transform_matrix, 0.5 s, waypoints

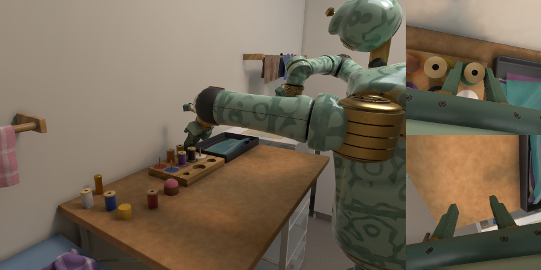R 387 -205 1002, 14 0 -99, 99 -1 14, 55. L 689 7 921, 57 -1 -82, -3 -100 0, 37. Base. Camera 48 774 1238, 58 -77 -26, -80 -60 -1
right matrix: 0.007 0.990 0.139 0.387 1.000 -0.008 0.005 -0.205 0.006 0.139 -0.990 1.002; gripper: 0.055
left matrix: 0.818 -0.026 0.575 0.689 -0.022 -1.000 -0.014 0.007 0.575 -0.001 -0.818 0.921; gripper: 0.037
base: 0.000 0.000 0.000

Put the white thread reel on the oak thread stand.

right matrix: 0.007 0.990 0.141 0.387 1.000 -0.008 0.005 -0.205 0.006 0.141 -0.990 1.002
left matrix: 0.817 -0.025 0.576 0.688 -0.021 -1.000 -0.014 0.018 0.576 -0.001 -0.817 0.966
